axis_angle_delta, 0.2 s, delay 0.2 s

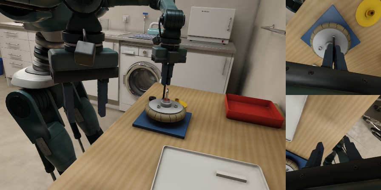R 307 -410 182, 0 0 -100, -77 -64 1, 49. L 440 -47 144, 0 -1 -100, 90 43 -1, 5. Base. Camera 463 -737 371, -14 91 -38, 98 17 6

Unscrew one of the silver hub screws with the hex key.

left position: 0.3 0.3 0.0; rotation: 0.01 0.01 1.00 53.7; gripper: 0.0
base: 0.0 0.0 0.0
